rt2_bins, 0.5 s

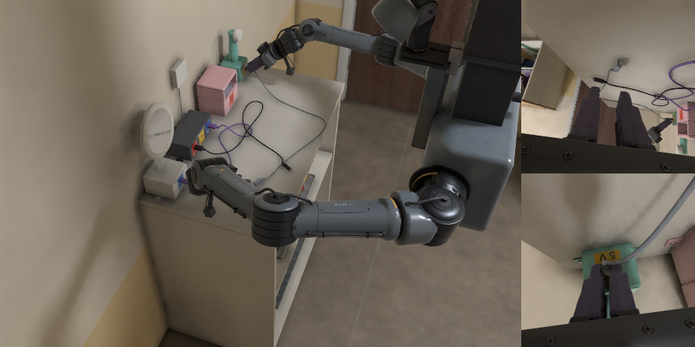R 744 -520 54, 73 0 -69, 0 100 0, 10. L 555 66 105, -23 -71 -67, 95 -31 -1, 22. Base. Camera 102 1122 1345, 24 -65 -73, -94 -34 -1

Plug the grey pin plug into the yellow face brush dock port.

0 132 128 129 127 127 129 255 128 128 128 128 128 128 195 128 128 128
